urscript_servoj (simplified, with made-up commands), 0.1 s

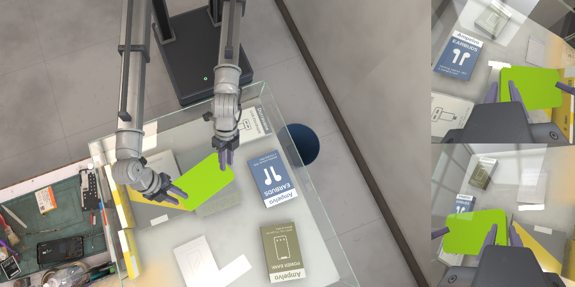R joints 20 203 203 28 -77 -29, 896 -365 49, 38 35 -86, 15 -94 -32, 26. L joints -26 169 184 -5 -60 53, 846 -189 48, 49 -14 -86, 34 -88 34, 24. Torso joints 680. Camera 998 -280 1013, -23 8 -97, 36 93 0
right: servoj([0.3524, 0.203, 0.203, 0.4929, -1.3376, -0.5014])
right: rq_move(173)
left: servoj([-0.4452, 0.169, 0.184, -0.0953, -1.0453, 0.9183])
left: rq_move(179)
set_torso([0.680])

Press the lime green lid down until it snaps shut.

right: servoj([0.3514, 0.204, 0.204, 0.4917, -1.3391, -0.4995])
left: servoj([-0.4439, 0.170, 0.185, -0.0940, -1.0479, 0.9164])
set_torso([0.670])
